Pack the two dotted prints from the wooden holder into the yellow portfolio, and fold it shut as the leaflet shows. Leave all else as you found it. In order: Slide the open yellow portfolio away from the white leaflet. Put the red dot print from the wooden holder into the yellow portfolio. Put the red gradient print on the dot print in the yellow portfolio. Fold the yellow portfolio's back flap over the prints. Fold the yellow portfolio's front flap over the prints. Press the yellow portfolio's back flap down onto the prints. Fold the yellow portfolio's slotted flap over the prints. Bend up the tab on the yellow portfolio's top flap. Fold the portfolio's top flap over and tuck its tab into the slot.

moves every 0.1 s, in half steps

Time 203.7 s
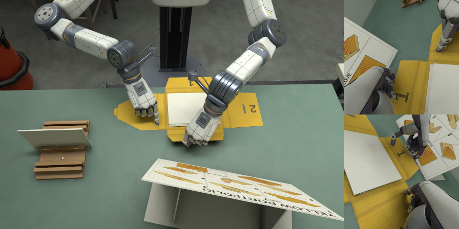C560 R483706373499600500558500418073t515488623i515607623m506544574r490540567l479539560e400669437 L526701349514598514566480573042t515492617i515414618m506457574r490460566l479461560e584665422

L497472530500500502500
L499474534498500502500i500501500
L498480538498500504500
Rt506518504i500505497 L498486542495500506500i500502500
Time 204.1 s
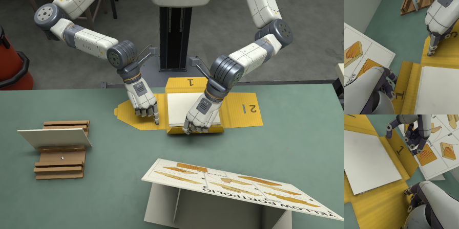C560 R483706373499600500558500418073t515487623i515607623m506544574r490540567l479539560e400669437 L525695357512599512566484573042t515492617i514413618m506457574r490460566l479461560e590667424

Rt506517504 L498498544495502508500e544518520
Rt506516504 L498510544493502509500i501503500
Rt506515504 L498524538493502509500
Rt506514503 L501538528491504509500
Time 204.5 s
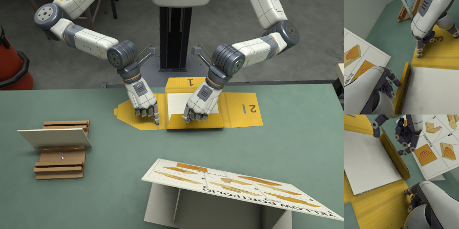C560 R483706373499600500558500418073t515487623i515607623m506544574r490540567l479539560e400669437 L525696366505600505568492573041t515492617i515415618m506457574r490460566l479461560e599671428

Rt506513503 L502544516491508509500i501502500
L503546506493514507500
Rt506512503 L504536496495518508500
L505522492497522506500
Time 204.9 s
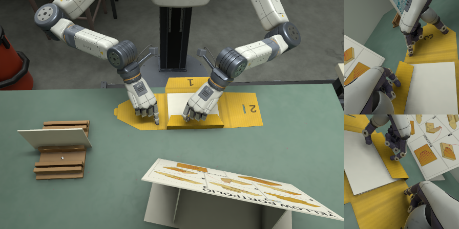C560 R483706373499600500558500418074t515487622i515607623m506544574r490540567l479539560e400669437 L525702369500600499575501566040t515492617i515416618m506457574r490460566l479461560e604678433

L507514493497526508500
L507514493495530508500i500499500
Ri501506497 L507514489495528508500
L505512486497524506500
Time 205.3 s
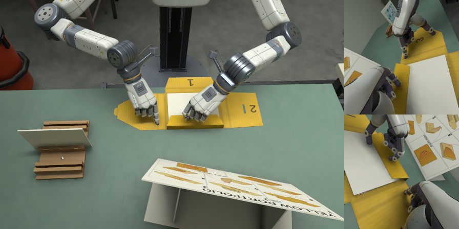C560 R483706373499600500558500418074t515487622i515607623m506544574r490540567l479539560e400669437 L526703368494600496586507551040t515492617i515416617m506457574r490460566l479461560e606679435

L504510478500522504500i500499501
Ri501506497 L503510470500520504500
Rt507512503 L503510466500516504500i500498501
Ri501506497 L503510470500512502500
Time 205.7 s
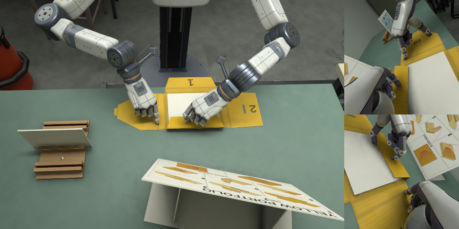C560 R483706373499600500558500418074t515487622i515607623m506544574r490540567l479539560e400669437 L527703365490599496591511540041t517492617i515416618m506457574r490460566l479461560e604679434

Rt507511503 L502510478500508500500t498500500i499497501
L502510484500504500500
Rt506511503 Li500500499
Lt495500500i500501499
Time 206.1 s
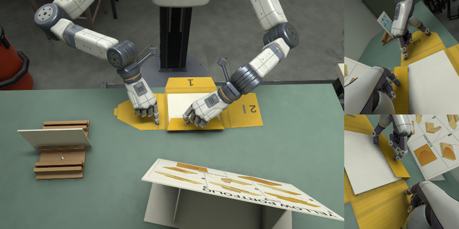C560 R483706373499600500558500418074t515487622i515607623m506544574r490540567l479539560e400669437 L527703363490599496592511538041t517492617i515414618m506457574r490460566l479461560e603678433

hold
Rt506511503
Ri500506497 Lt496500500
L501508492
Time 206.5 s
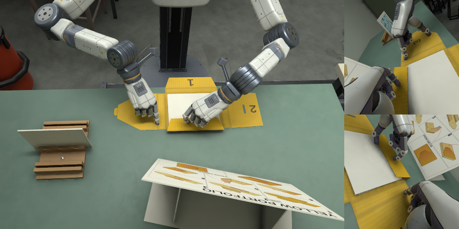C560 R483706373499600500558500418074t515487622i515607623m506544574r490540567l479539560e400669437 L527703363490599496592511538041t515491617i515415618m506457574r490460566l479461560e603678433

Rt506510503 L500500500
L499488506502502496500
L499464506503508494500
L498446498505514490500
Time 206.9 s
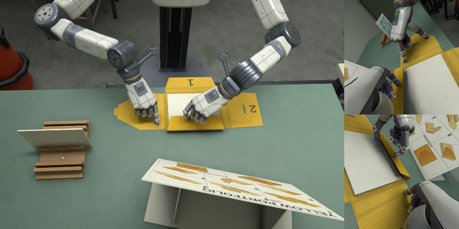C560 R483706373499600500558500418074t515486622i515607623m506544574r490540567l479539560e400669437 L527698366493600497593508535041t512491617i515415618m506457574r490460566l479461560e604676433

L498442482505518490500t502500500
Rt506510503 L498452462505522490500t503500500
Ri501507497 L498470436503528492500
L498488417503530494500
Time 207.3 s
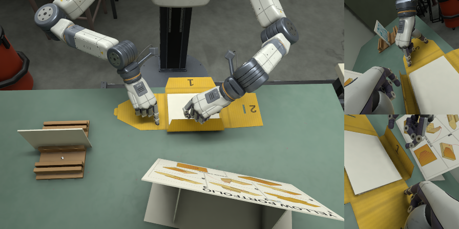C560 R483706373499600500558500418075t515486622i515608623m506544574r490540567l479539560e400669437 L527689358499600500598501519041t515491617i515415618m506457574r490460566l479461560e595666425

L497510425500524496500
R498542502i501505497 L497532445500518498500
Rt506510503i501504498 L499552472
Rt506509502 L499562486
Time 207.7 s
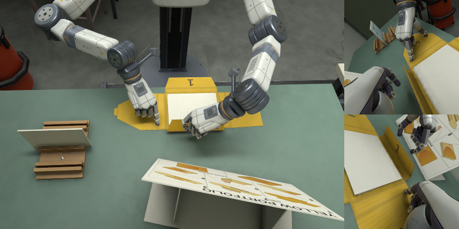C560 R483706373499600500558500418075t515486622i515609622m506544574r490540567l479539560e401669437 L527695349500600500600500508041t515491617i515415618m506457574r490460566l479461560e582660420

Ri501503498 L500568496
L500562500
Ri501503498 L499546508e517524510
L498524518
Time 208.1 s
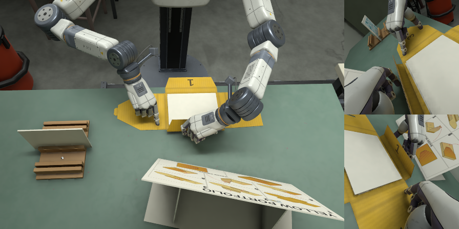C560 R483706373499600500558500418075t515486622i515609622m506544574r490540567l479539560e401669437 L527704351500600500600500508041t515491617i515415618m506457574r490460566l479461560e583666422

Rt506508502i501502498 L499510528
Rt505508502 L497504532
L497502530t503501500
Ri500502499 L498500524
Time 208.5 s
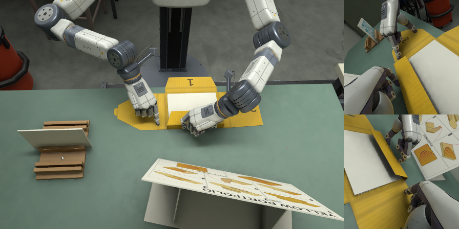C560 R483706373499600500558500418075t515486622i516609622m506544574r490540567l479539560e401669437 L527704357500600499600500508041t511492617i514415618m506457574r490460566l479461560e590670424

Rt504508502i500501499 L499502514502500500500t505501500i501500500
L498502504t507500500
hold
Lt508500500
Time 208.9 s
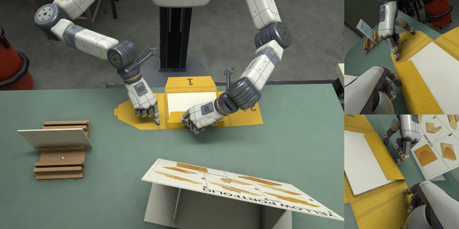C560 R484706373499600500558500419075t515486622i516609623m506544574r490540567l479539560e400669437 L527704359500600499600500508041t512492617i515415618m506457574r490460566l479461560e591670425

hold
Ri499501499 Lt508500500
Ri499500499
L499500494
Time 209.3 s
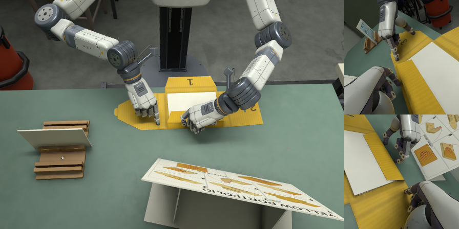C560 R484706373499600500558500419075t514486622i515608623m506544574r490540567l479539560e401669437 L527704359500600500600500508041t515491617i515415618m506457574r490460566l479461560e591670425

L499488490t507501500
L499466488
Rt505507501 L499442492t503501500
L498432504500496500500t499500499
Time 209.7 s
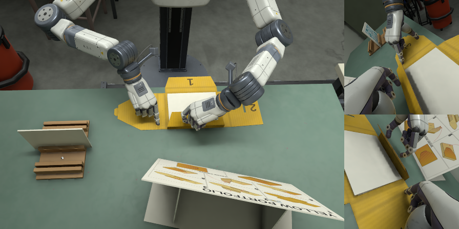C560 R484706373499600500558500419075t514486622i515608623m506544574r490540567l479539560e401669437 L527695358500600500600500508042t521492617i515415618m506457574r490460566l479461560e591667424

L496442522500492502500t496499499
Rt507507502 L494468540497484506500t495497500i500503500
Rt506506501i500500499 L491492555495474510500t497494500i500506499m500500498r500500498l500500498e565530534
Rt505506501i500500499 L488510565495466512500t498498498i500501499m499500500r500500499l500500499
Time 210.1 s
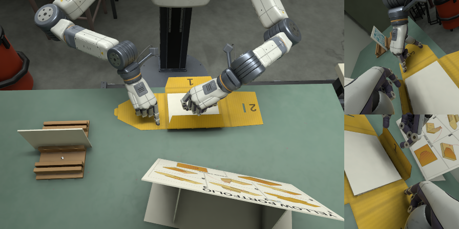C560 R484706373499600500558500419076t515485621i515608623m506544574r490540567l479539560e401669437 L525688368496600496598505521035t516488616i515419617m506456573r490460565l479461559e599668427

Rt504507502i499500500 L487516573495464514500t499496499i500503500m500500499
L485516575495462514500t499502498i499499496m500500501r500500501l500500501
Ri500499500 L485516575495462514500t500499500i500502499
Ri500499500 L485516575495462514500t501492499i501507499m500500498r500499498l500500498
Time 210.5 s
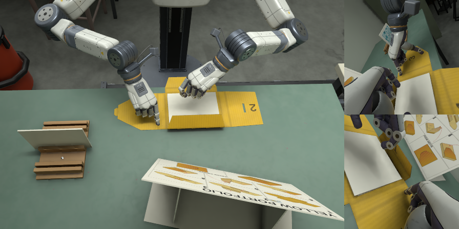C560 R484706373500600500558500419076t514484621i515608623m506544574r490540567l479539560e401669437 L522691383489599489588515546034t515487614i515420615m506457574r490460566l478461559e611677437

Ri500499500 L485516575495462514500t500499495i500501496m500500501r500500501l501500500
Rt505508502 L485516575495462514500t500497499i500503498m500500499r500500499l501500500
L483516575495462512500t500505499i500497496m500500501r500500501l500500501
L483516573495462512500t500502500i500498500
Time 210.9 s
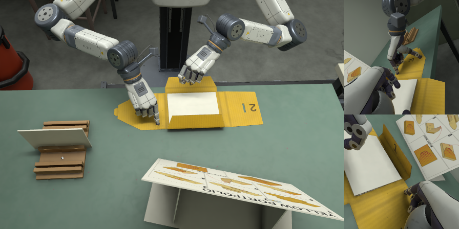C560 R484706373499600500558500419076t514485621i515608623m506544574r490540567l479539560e401669437 L519693399484597481571525566031t515485612i516422611m506457574r490460565l479461559e616685447

L484514567495464512500t500495498i500504499m500500499r500500499l500500499
L489512555495470510500t500499498i500500499m500500501r500500501l501500500
L490510537497480508500t500495499i501505498m500500499r500500499l501500499
L494508518500488504500t501490498i502510496m500500497r500500497l500499498
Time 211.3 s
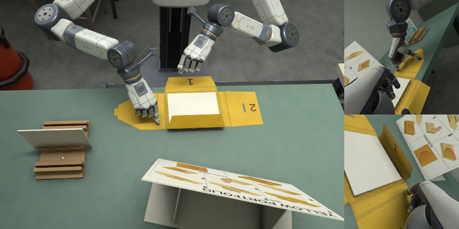C560 R484706373499600500558500419076t514485621i515608623m506544574r490540567l479539560e401669437 L517695410481595474556532577026t515482610i516426610m506457573r490460565l479461558e614694452

L498506504t500502500i500498500m500500501r500500501l500500501
Ri501500500 Lt500505497i499494498m500500502r500500502
hold
L499504494500500500500
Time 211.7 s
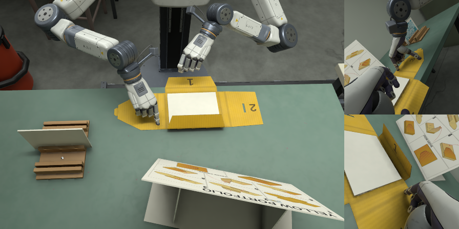C560 R484706373499600500558500419076t514485621i516608623m506544574r490540567l479539560e401669437 L517695410482595474555532577029t516484607i516422607m506457574r490460566l479461560e613695453

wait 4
Ri499500500
hold
hold
hold
Ri500498500
hold
Ri500497501
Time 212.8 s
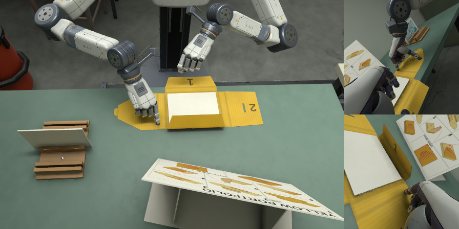C560 R484706373499600500558500419076t514485621i515608623m506544574r490540567l479539560e401669437 L517695410482595474555532577030t516484607i516422607m506456574r490460566l479461560e613695453

hold
Ri500498500
hold
Ri500498500
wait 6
Ri500499500
hold
hold
Ri500499500
Ri500499500
Ri500499500
Ri500499500
L499504494
L498516496498500502500
L500530498494498503500
L500550498489496507500
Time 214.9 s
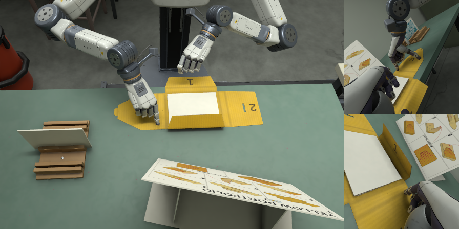C560 R484706373500600500558500419076t515485621i515608623m506544574r490540567l479539560e401669437 L517697410481594472554534577030t516484607i516422607m506456574r490460566l479461560e614696455

L501562494487494509500
L501564490489492509500
Ri500500499 L503556486491492507500
L502536474
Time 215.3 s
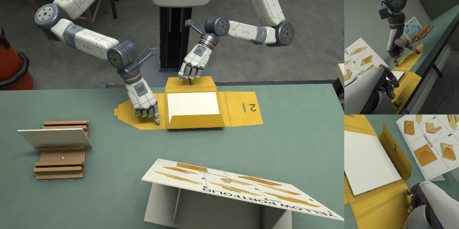C560 R484706373500600500558500419076t515485621i515608623m506544574r490540567l479539560e401669437 L517708409477590464548543576030t516484607i516422607m506456574r490460566l479461560e616703467

L501516464
L499494464e500488478
L501482472502500498500e499484470
L500468476504500496500e494480461
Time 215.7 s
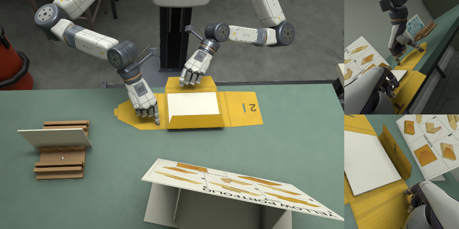C560 R484706373499600500558500419076t515485621i515608623m506544574r490540567l479539560e401669437 L518708404477590463548544576030t516484607i516422607m506456574r490460566l479461560e616702465

L498458476509500495500e489474451
L499456468513500491500
L500460460517500490500
L499470452519498488500t500499499
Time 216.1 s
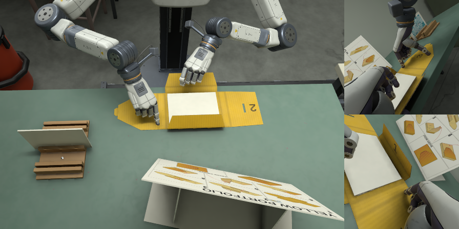C560 R484706373499600500558500419076t514485621i515608623m506544574r490540567l479539560e401669437 L518700399482594470550535579031t516485607i516422607m506456574r490460566l479461560e613696454

L499478446521498488500
L502488442521498488500
Ri500500499 L502498442519498488500
L501512444519498488500
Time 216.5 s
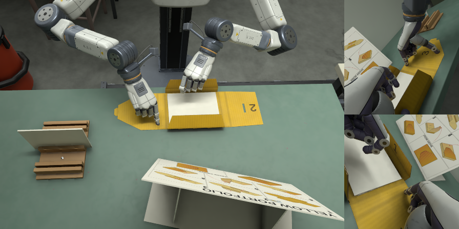C560 R484706373499600500558500419076t515485621i515608623m506544574r490540567l479539560e401669437 L519697390490598483551520584030t516484607i516422607m506456574r490460566l479461560e608689443

L501524448519498490500t499499500
L500536458517500490500
L499542470515500491500t499500500
L498540480511504493500
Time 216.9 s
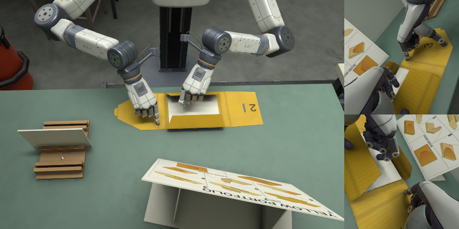C560 R484706373499600500558500419076t514485621i515608623m506544574r490540567l479539560e401669437 L519701382497600494551506586029t516483607i516422607m506456574r490460566l479461560e603686438

L497538486506508497500
L497530486502516498500
L495522485502522498500t500501500
L496516484502528498500
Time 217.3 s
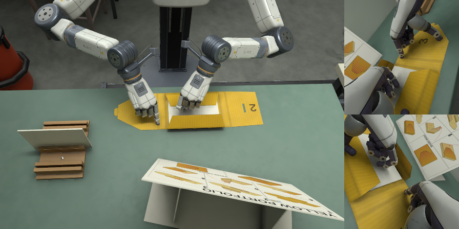C560 R484706373499600500558500419076t514485621i515608623m506544574r490540567l479539560e401669437 L519705381499600498559502580029t516484607i516422607m506456574r490460566l479461560e602686438

L494514481502530498500
L496514484502524500500
L497512488502516500500
L499512492
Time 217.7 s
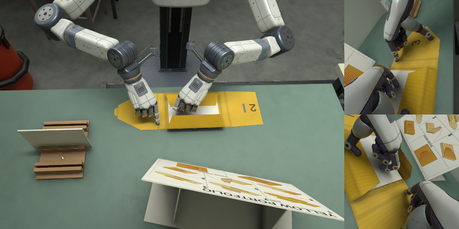C560 R484706373499600500558500419076t514485621i515608623m506544574r490540567l479539560e401669437 L518706379500600500572501570030t516484607i516422607m506456574r490460566l479461560e602684436

L499512494
Ri500501499 Lt499501500
Ri500501499
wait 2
Ri500500499 L498512496500504500500
L498512498502508498500
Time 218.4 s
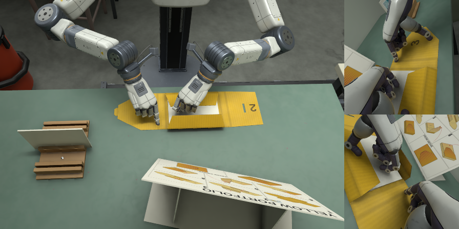C560 R484706373499600500558500419076t514485621i515608623m506544574r490540567l479539560e401669437 L518706378500600500573500568030t516484607i516422607m506456574r490460566l479461560e602684436

L498510502502516496500
L496510504505522494500
L495510506507524493500
L495508506507524493500
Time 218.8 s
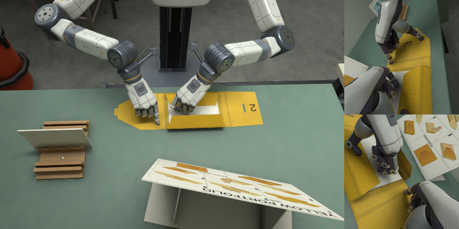C560 R484706373499600500558500419076t514485621i515608623m506544574r490540567l479539560e401669437 L517706380504600502581495558029t515483607i516422607m506456574r490460566l479461560e601682434

L495506512505520494500t501502500
L496506516502514496500t502502500
L494506524502512496500i500501500
L493508527504512496500
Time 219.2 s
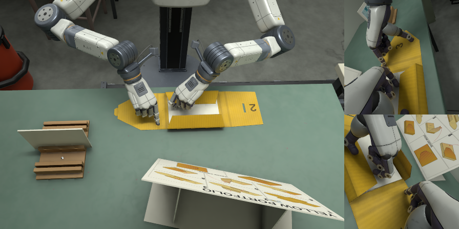C560 R484706373499600500558500419076t514485621i515608623m506544574r490540567l479539560e401669437 L517706383508600504587491549030t516484607i516420608m506456574r490460566l479461560e600681433

L494508526504510496500
L496508522502508498500i501503499
L497508512t500501500
Lt499500500
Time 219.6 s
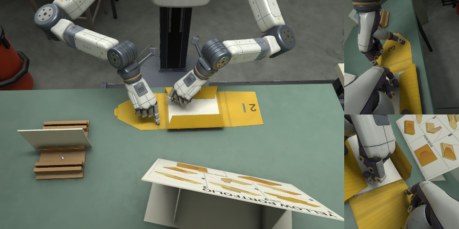C560 R484706373499600500558500419076t515485621i515608623m506544574r490540567l479539560e401669437 L517706387510599505589489545031t516485607i516421607m506456574r490460566l479461560e601681434

hold
hold
L499500490t500499500
L500490480i500503500
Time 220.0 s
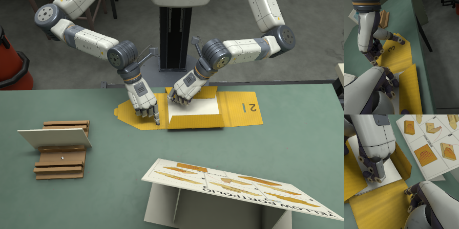C560 R484706373499600500558500419076t515485621i515608623m506544574r490540567l479539560e401669437 L517706387510599505589489544030t516484607i516422607m506456574r490460566l479461560e600681433

L500470474500498502500i500502500
L502454474498494504500
L508442479497490506500
L520444484497488506500i500499500e520472496
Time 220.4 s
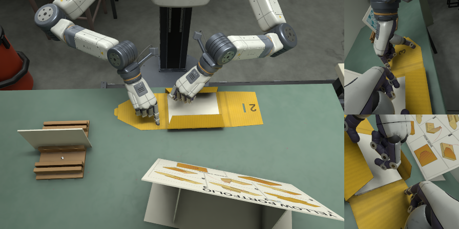C560 R484706373499600500558500419076t515485621i515608623m506544574r490540567l479539560e401669437 L518696383507600504587492549029t516484607i516424607m506456574r490460566l479461560e600677431

L546462486497492506500i500498500
L570482487497498506500
L594496487497502508500
L606500486497504508500
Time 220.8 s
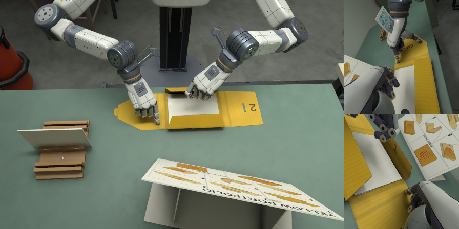C560 R484706373499600500558500419076t515485621i515608623m506544574r490540567l479539560e401669437 L533691381502600501587498550030t516484607i516422607m506456574r490460566l479461560e610675436

L612502485497504508500
L610506484497504506500
L612514483497504506500
L610522482497504506500
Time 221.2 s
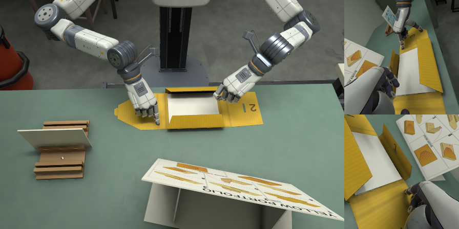C560 R484706373499600500558500419076t515485621i515608623m506544574r490540567l479539560e401669437 L555692379497600498588503548030t516484607i516422607m506456574r490460566l479461560e624675447

L606534482
L600544481
L590552478
L578550479
